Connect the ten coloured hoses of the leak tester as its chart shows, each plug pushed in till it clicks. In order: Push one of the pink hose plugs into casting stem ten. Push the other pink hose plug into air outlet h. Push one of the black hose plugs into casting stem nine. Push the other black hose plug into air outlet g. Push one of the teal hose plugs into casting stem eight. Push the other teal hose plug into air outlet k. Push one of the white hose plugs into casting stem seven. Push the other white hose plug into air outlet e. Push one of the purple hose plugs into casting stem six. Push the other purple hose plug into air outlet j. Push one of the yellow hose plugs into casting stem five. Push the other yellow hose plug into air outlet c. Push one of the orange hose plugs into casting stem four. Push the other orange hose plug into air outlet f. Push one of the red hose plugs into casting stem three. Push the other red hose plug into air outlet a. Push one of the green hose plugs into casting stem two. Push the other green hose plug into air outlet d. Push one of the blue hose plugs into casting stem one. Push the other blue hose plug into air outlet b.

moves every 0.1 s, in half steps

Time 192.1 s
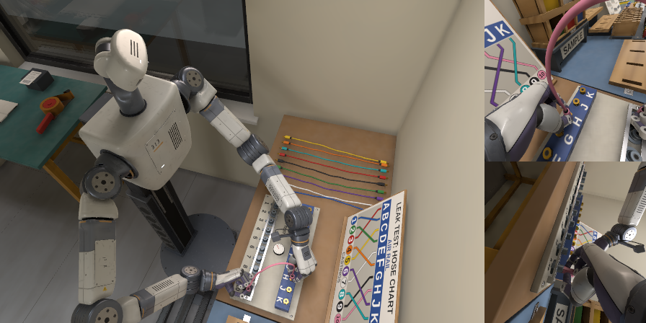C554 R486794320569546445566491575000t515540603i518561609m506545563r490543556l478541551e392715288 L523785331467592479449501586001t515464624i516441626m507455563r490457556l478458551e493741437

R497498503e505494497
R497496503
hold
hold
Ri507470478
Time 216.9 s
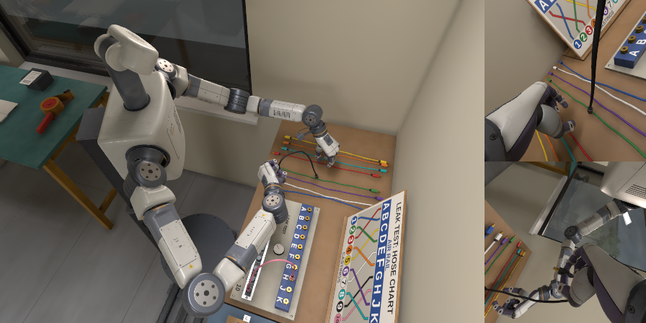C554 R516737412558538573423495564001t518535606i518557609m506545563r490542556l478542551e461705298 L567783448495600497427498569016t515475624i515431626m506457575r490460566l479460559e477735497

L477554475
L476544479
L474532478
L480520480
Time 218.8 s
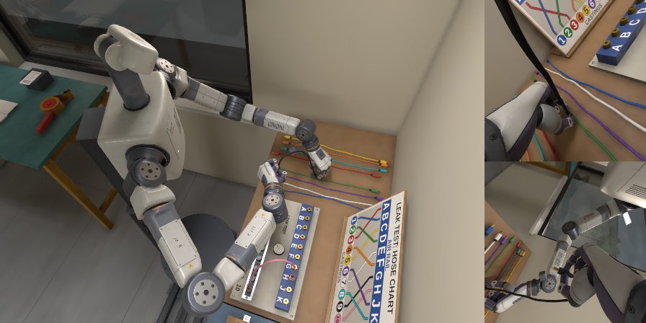C554 R516737412557538573423495564001t518535606i518557609m506545563r490542556l478542551e461705298 L559795441494600499428496570004t515468625i516442627m506457575r490460566l479460559e473741494

Lt500492497i501510496m500500498r500500498l500500499
Lt502486495i503514494m500500497r500500497l500500497
R500502500500502500500 L500498500t502485495m500500497l501500497
R504510501500508497500 L500478500t502485496m500500497r500500497
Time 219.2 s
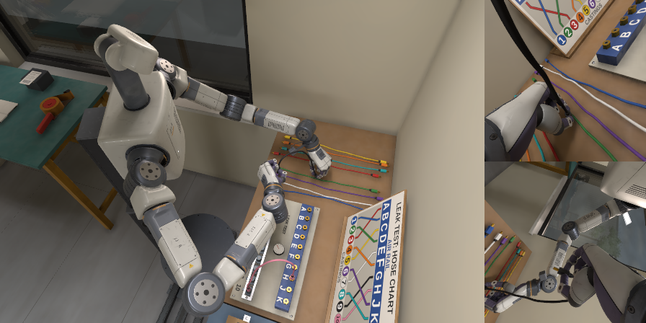C554 R516737412558538572423495564001t518535606i518557609m506545563r490542556l478542551e461705298 L559795441494600499428496570002t515467624i517443626m506457572r490460563l479460557e473741494

R507522501500518497500 L500452497i502514495m500500497r500500497l501499498
R512534505500530494500 L497424482496498502500m500500497l500500498
R516542506500540494500 L492412458492496506500m500500497r500500497l500500498
R516550509501546493500 L487410430486492509500m500500497l500500498
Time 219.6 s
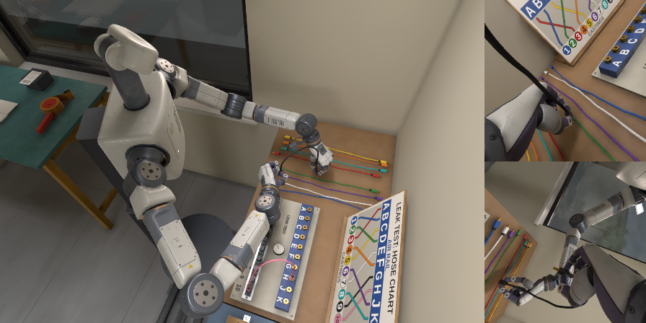C554 R519742413571536561436497577001t518535606i518557609m506545563r490542556l478542551e460707298 L558783437492600496427497569001t515466624i517443626m506457568r490460560l479460554e474739495

R519552509501548493500 L483420408482490514500m500500497r500499497l500499498
R519552509502548491500 L481440395480488514500
R520548507501546490500 L482458391478488516500i501515494m500500497l500499498
R519548506499542492500 L482474399480488514500m500499498r499499499
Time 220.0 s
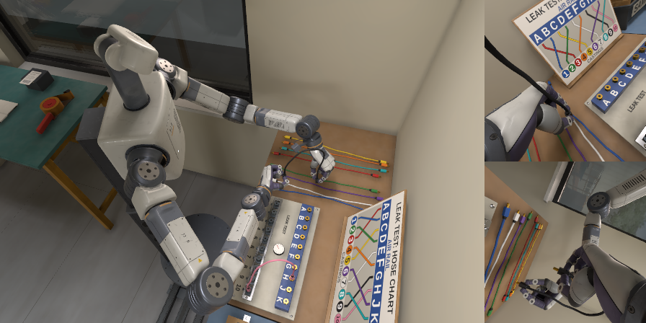C554 R524752414588531536463499593001t518535606i518557609m506545563r490542556l478542551e466706302 L555770418484597483423499563001t515466624i517443626m506457565r490459558l479459552e477737486

R517542505498536493500e535522536 L484480412481490513500
R513536503498532496500 L485484426485492508500e504494469
R510528504500526497500 L488488438488492508500m500499499r500499499e509490484
R506518505500516497500 L492492464e507492495
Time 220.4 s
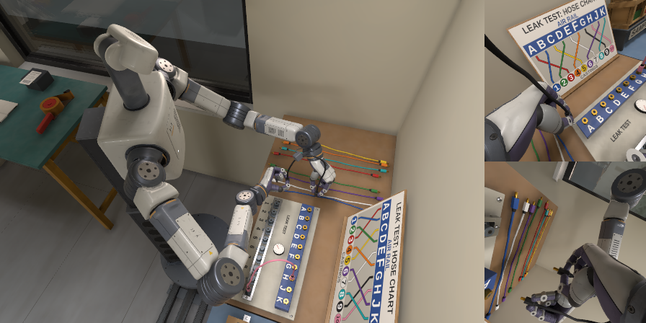C554 R527759414595528515484500599001t518535606i518557609m506545563r490542556l478542551e472711308 L552766402479593471419500559002t515466624i516443626m506455563r490458557l478459551e478736479

R503506503 L496496486496498502500
hold
hold
hold
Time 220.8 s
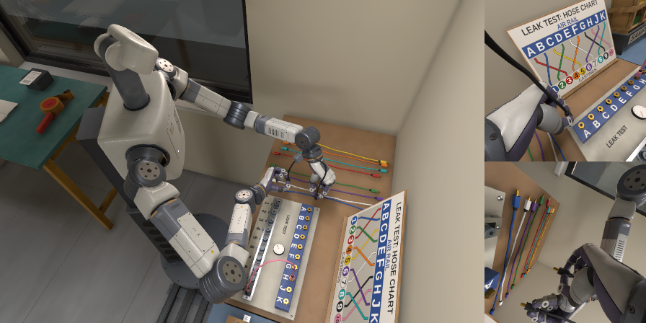C554 R527760414595527513487500599001t518535606i518557609m506545563r490542556l478542551e472712309 L551766400478593470418500558002t515466624i516443626m506455563r490458556l478459551e478736478

hold
B500500494
B500500482
B500500465
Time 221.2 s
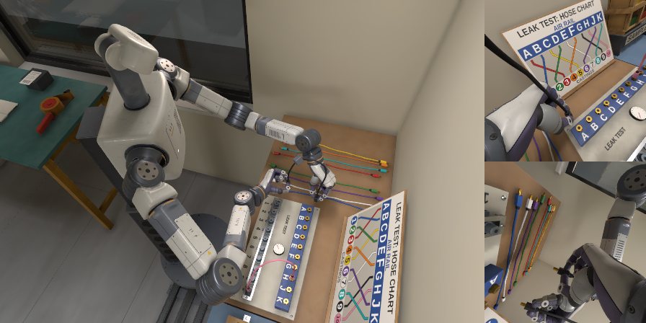C554 R527760410596527510490501599001t518535606i518557609m506545563r490542556l478542551e470712308 L551766395477593470420500560002t515466624i516443626m506455563r490458556l478459551e479736477

B500500449
L498500496 B500500437
B500500431
B500500427
